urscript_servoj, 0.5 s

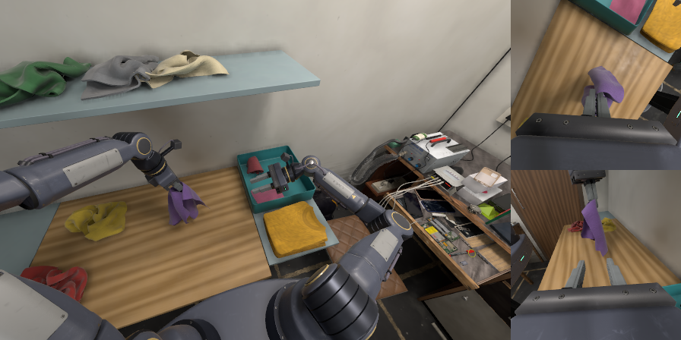R joints 68 87 91 99 138 -62 -67, 477 -143 1004, 9 95 -31, 99 -10 0, 40. L joints 10 31 29 92 -27 59 -37, 509 123 1055, 11 -23 -97, -91 -42 -1, 2. Torso joints 559. Base. Camera 50 -23 1572, 65 -19 -73, -28 -96 0
servoj([1.1915, 1.5234, 1.5857, 1.7248, 2.4131, -1.0741, -1.1655]) # right
rq_move(162) # right
servoj([0.1754, 0.5363, 0.5148, 1.6040, -0.4720, 1.0278, -0.6476]) # left
rq_move(250) # left
set_torso([0.559])
set_base([0.000, 0.000, 0.0000])

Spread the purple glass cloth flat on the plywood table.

servoj([0.2102, 0.3766, 0.6519, 1.7458, -0.3558, 1.1230, -0.7328]) # left
rq_move(255) # left
set_base([0.000, 0.000, -0.0001])
